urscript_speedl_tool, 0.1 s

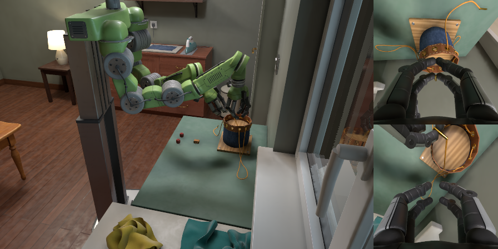R 238 597 1161, 9 99 6, 90 -11 41, 14, tips 19 -15 147, 18 15 147, -18 15 147, -18 -15 147. L 181 637 1273, 58 82 0, 19 -13 97, 0, tips 19 6 146, 18 -7 145, -18 -8 147, -18 9 146. Base. Camera 1638, 0 49 87, 100 0 0

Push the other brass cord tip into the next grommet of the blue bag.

speedl(in_tool([0.080, 0.016, -0.009, 0.12, -0.08, 1.26]), a=5) # right
rq_move(226) # right
set_thumb([0.000, 0.000, 0.000]) # right
set_index([0.000, 0.000, 0.000]) # right
set_middle([0.000, 0.000, 0.000]) # right
set_ring([0.000, 0.000, 0.000]) # right
speedl(in_tool([0.016, -0.022, 0.012, 0.22, -0.46, -0.77]), a=5) # left
rq_move(255) # left
set_thumb([0.000, 0.000, 0.000]) # left
set_index([0.000, 0.000, 0.000]) # left
set_middle([0.000, 0.000, 0.000]) # left
set_ring([0.000, 0.000, 0.000]) # left
set_base([0.000, 0.000, 0.00])
